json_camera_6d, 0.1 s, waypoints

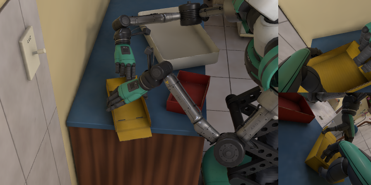R -45 -48 1515, -9 89 46, 25 46 -85, 20, tips 16 31 123, 23 67 124, 6 65 124, -10 40 59, -21 40 53. L -43 28 1418, -6 50 87, 98 -15 15, 96, tips 12 20 118, 20 -113 120, 4 -112 122, -12 -116 116, -31 -124 84. Base. Camera 981, -1 -76 -65
{"right": {"position": [-0.045, -0.048, 1.515], "rotation": [0.964, -0.042, 0.262, 0.252, 0.461, -0.851], "gripper": 0.020, "thumb": [0.016, 0.031, 0.123], "index": [0.023, 0.067, 0.124], "middle": [0.006, 0.065, 0.124], "ring": [-0.010, 0.040, 0.059], "little": [-0.021, 0.040, 0.053]}, "left": {"position": [-0.043, 0.028, 1.418], "rotation": [-0.206, -0.854, 0.478, 0.977, -0.151, 0.150], "gripper": 0.096, "thumb": [0.012, 0.020, 0.118], "index": [0.020, -0.113, 0.120], "middle": [0.004, -0.112, 0.122], "ring": [-0.012, -0.116, 0.116], "little": [-0.031, -0.124, 0.084]}, "base": [0.000, 0.000, 0.000]}

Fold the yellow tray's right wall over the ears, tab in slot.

{"right": {"position": [-0.045, -0.042, 1.520], "rotation": [0.956, -0.005, 0.293, 0.237, 0.599, -0.765], "gripper": 0.023, "thumb": [0.015, 0.027, 0.125], "index": [0.023, 0.070, 0.125], "middle": [0.006, 0.068, 0.126], "ring": [-0.010, 0.040, 0.066], "little": [-0.021, 0.039, 0.059]}, "left": {"position": [-0.042, 0.028, 1.421], "rotation": [-0.212, -0.853, 0.477, 0.976, -0.158, 0.150], "gripper": 0.096, "thumb": [0.019, 0.006, 0.123], "index": [0.020, -0.105, 0.123], "middle": [0.004, -0.103, 0.125], "ring": [-0.012, -0.116, 0.116], "little": [-0.030, -0.124, 0.084]}, "base": [0.000, 0.000, -0.001]}
